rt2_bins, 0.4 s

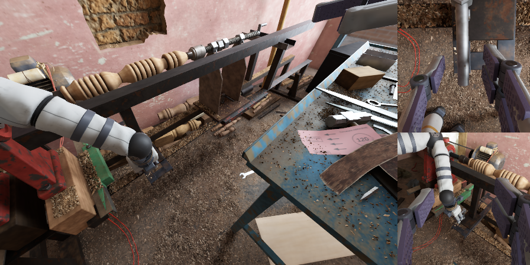R 376 -143 1087, 14 96 -25, 99 -12 8, 70. L 418 229 599, 25 24 -94, 70 -72 0, 45. Camera 153 6 1114, 66 4 -75, 7 -100 0

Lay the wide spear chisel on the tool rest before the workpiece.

0 163 101 102 85 121 97 200 113 123 174 121 136 129 160
